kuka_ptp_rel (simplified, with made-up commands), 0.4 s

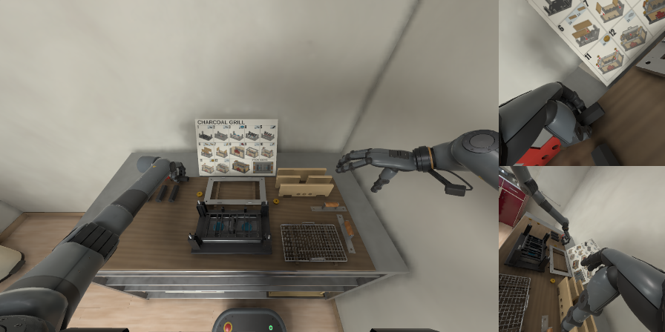R joints -17 80 23 117 124 -60 -49, 468 -334 303, 15 26 -95, 48 82 30, 96, tips 17 -13 122, 29 106 123, 6 107 125, -18 107 121. L joints 34 36 -26 56 47 -44 -2, 703 365 32, 0 1 -100, -99 16 0, 25, tips 17 -27 123, 25 -68 124, 6 -68 124, -13 -42 57. Torso joints 776. Base. Head 0 45. Camera 132 0 693, 71 0 -71, 0 -100 0

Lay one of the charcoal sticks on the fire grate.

R: PTP_REL {A1 -0.12, A2 -0.04, A3 0.13, A4 0.06, A5 -0.01, A6 -0.02, A7 0.01}
L: PTP_REL {A1 -1.01, A2 2.61, A3 1.46, A4 6.54, A5 -0.79, A6 -4.51, A7 2.74}
L: GRIP(10.0)
